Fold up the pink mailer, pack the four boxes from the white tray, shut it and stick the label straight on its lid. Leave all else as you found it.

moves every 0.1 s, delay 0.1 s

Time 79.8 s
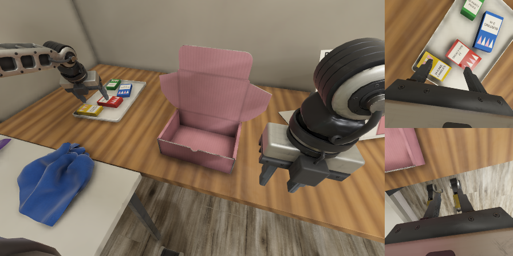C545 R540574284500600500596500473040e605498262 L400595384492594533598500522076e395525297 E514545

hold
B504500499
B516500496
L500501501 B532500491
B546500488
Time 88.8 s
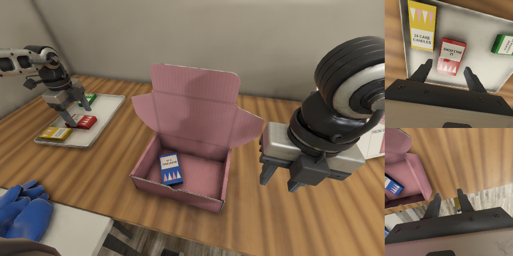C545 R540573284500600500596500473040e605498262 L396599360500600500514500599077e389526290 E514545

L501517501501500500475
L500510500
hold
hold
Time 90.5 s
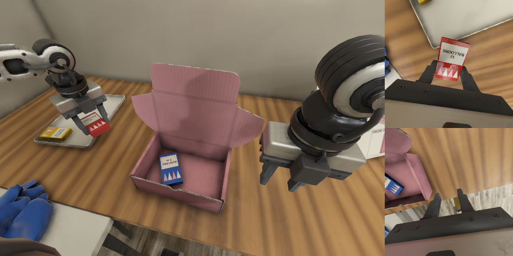C545 R540573284500600500596500473040e606498262 L427588335500600501568499573055e382525279 E514545

L546489461499527500500
L547489462499527500500
L549491467499527499500
L552494472499527499500
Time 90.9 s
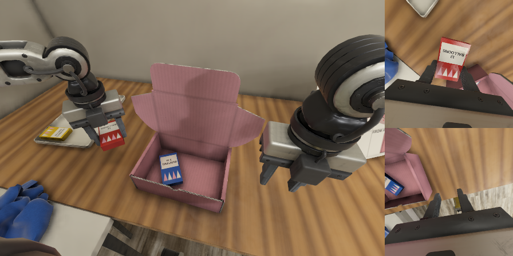C545 R540573284500600500596500473040e606498262 L447583319499600501591500541055e384521283 E514545

L556497478499526500500
L559500482499526500500e550480543
L560501484499527499500e556481539
L560501484500527499500
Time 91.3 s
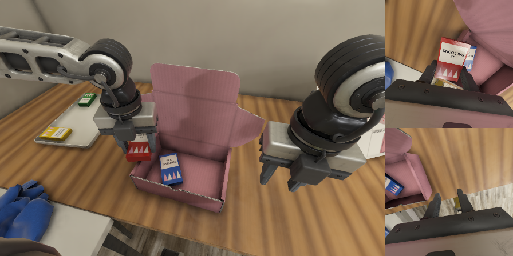C545 R540573284500600500596500473040e605498262 L470581309499600501600501503055e400513300 E514545

L560500485500526499500
L559501485499525500500
L550509487499522500500
L538518490500517499500
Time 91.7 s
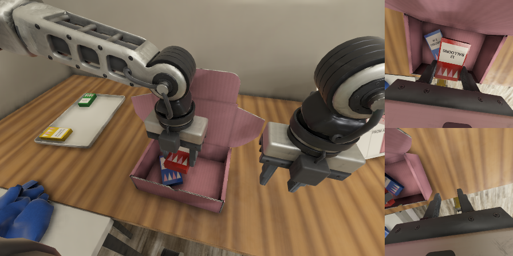C545 R540573284500600500596500473040e605498262 L495582302499600500594501465055e426509313 E514545

L521531495500509499500e527514508
L508541499500503499500e516519506
L501542501e508521505
L500537501
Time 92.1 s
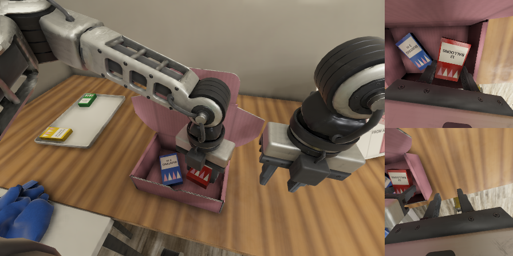C545 R540573284500600500596500473040e605498262 L506594300499600500586501450055e440516317 E514545

L500525500
L500513500
L500505501
hold
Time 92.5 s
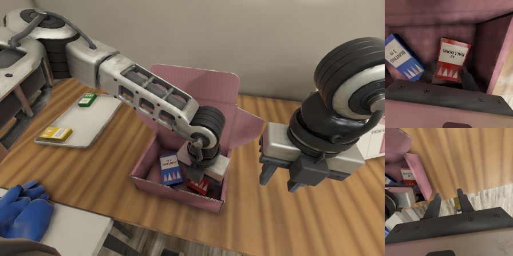C545 R540573284500600500596500473040e605498262 L506605300500600500586500450055e442522318 E514545

hold
L500503500500500500511
hold
hold
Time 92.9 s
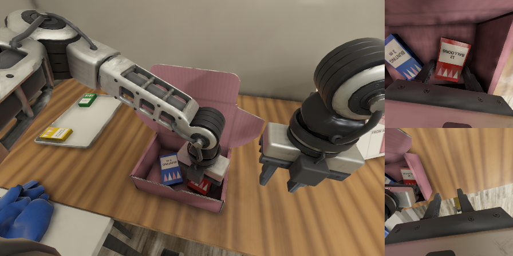C545 R540574284500600500596500473040e605498262 L506606300500600500586500450066e442522318 E514545

hold
L499497501
L500487501
L500473500
L499457500
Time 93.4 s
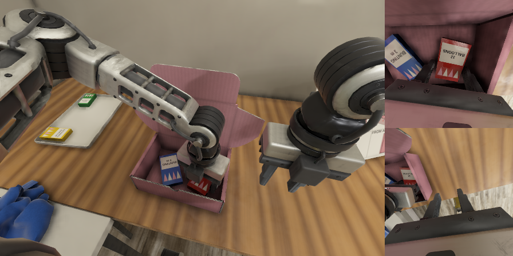C545 R540573284500600500596500473040e605498262 L506604300500600500587500450066e442521318 E514545

L495449501500498500500
L482457504500492500500
L467472508500486500496e460485488
L453487513500480500500e448492483
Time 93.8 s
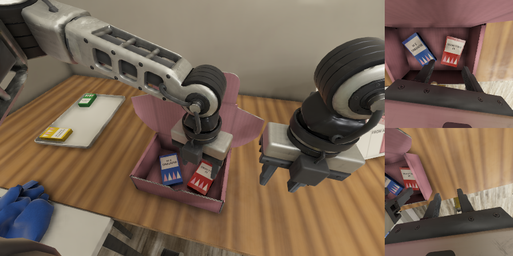C545 R540573284500600500596500473040e605498262 L502585301500600501589500454066e434512315 E514545

L444496515499476501495
L440500515499474501500
L439500516500473500500
L439501516500473500500
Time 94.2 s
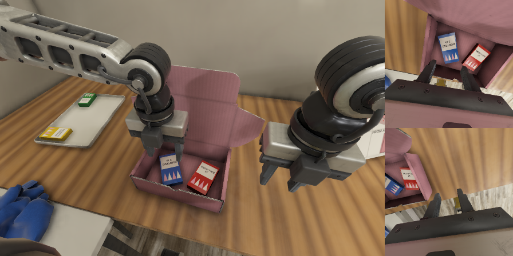C545 R540573284500600500596500473040e606498262 L480581307500600500599500486060e409511305 E514545

L439501517500474501497e450516457
L440504519500474501500e459517457
L442507521500474501500
L442510523500474501500
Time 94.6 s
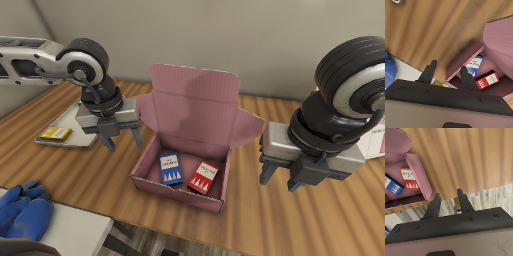C545 R540573284500600500596500473040e606498262 L454582314501600500597499525057e387519287 E514545

L443513525500474501500
L443514526501474501500
L443514526501474501500
L443513526500474501500
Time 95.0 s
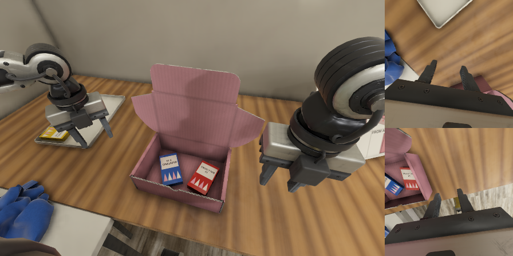C545 R540573284500600500596500473040e606498262 L430587323501600500580499560057e378527273 E514545

L443513525500473501500
L443513526500473501500
L443514526501474501500
L444513526501474501500
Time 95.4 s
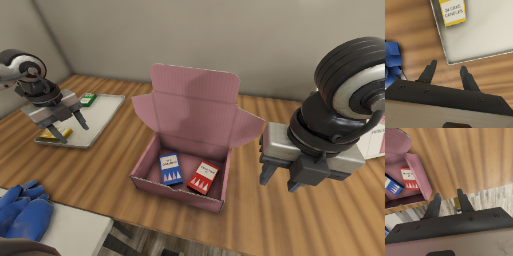C545 R540573284500600500596500473040e606498262 L405593334500600500550500587057e376530268 E514545

L446512524501475500500
L456510521501480500500
L469507516500486501500
L484504509500492501500
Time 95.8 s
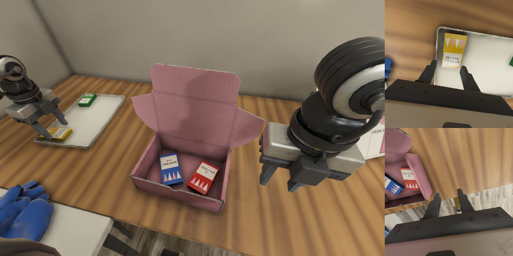C545 R540573284500600500596500473040e606498262 L383598343501600500517500599057e378530272 E514545

hold
hold
hold
L500503500
